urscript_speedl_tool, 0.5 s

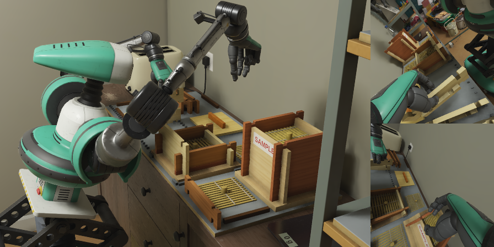R 152 462 1373, -1 100 0, 49 0 87, 31, tips 15 24 124, 24 70 125, 6 69 125, -10 40 66, -21 39 59. L -99 687 1775, -4 100 7, -51 -8 86, 7, tips 16 -36 124, 20 -59 125, 5 -58 125, -10 -40 66, -22 -39 59. Base. Camera 842, 0 41 91, 100 0 0

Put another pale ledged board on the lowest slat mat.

speedl(in_tool([0.000, 0.000, 0.000, 0.00, 0.00, 0.00]), a=5) # right
rq_move(172) # right
set_thumb([0.000, 0.000, 0.000]) # right
set_index([0.000, 0.000, 0.000]) # right
set_middle([0.000, 0.000, 0.000]) # right
set_ring([0.000, 0.000, 0.000]) # right
set_little([0.000, 0.000, 0.000]) # right
speedl(in_tool([-0.020, -0.102, -0.121, 0.02, 0.04, -0.69]), a=5) # left
rq_move(255) # left
set_thumb([0.000, 0.000, 0.000]) # left
set_index([0.000, 0.000, 0.000]) # left
set_middle([0.000, 0.000, 0.000]) # left
set_ring([0.000, 0.000, 0.000]) # left
set_little([0.000, 0.000, 0.000]) # left
set_base([0.000, 0.000, 0.000])
